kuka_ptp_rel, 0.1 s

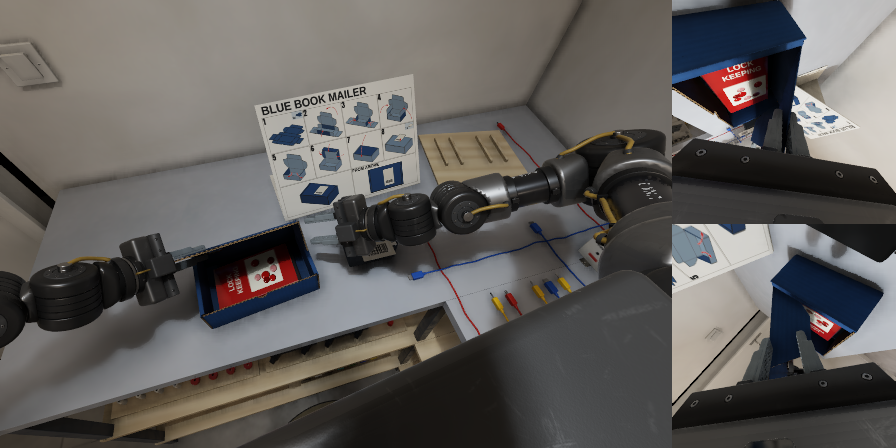R joints 62 55 -100 126 0 -25 7, 484 -126 151, 53 71 -47, -65 -1 -76, 35. L joints 66 49 -92 120 -19 -22 28, 513 105 153, 44 -70 -57, 79 0 61, 7. Torso joints 782. Base. Camera 119 -28 669, 56 -23 -80, -37 -93 0

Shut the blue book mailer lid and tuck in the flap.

R: PTP_REL {A1 7.69, A2 -3.76, A3 -0.85, A4 0.91, A5 -12.30, A6 -0.17, A7 12.99}
R: GRIP(3.0)
L: PTP_REL {A1 -3.33, A2 0.18, A3 0.17, A4 0.34, A5 5.18, A6 -0.84, A7 -6.93}
L: GRIP(0.4)
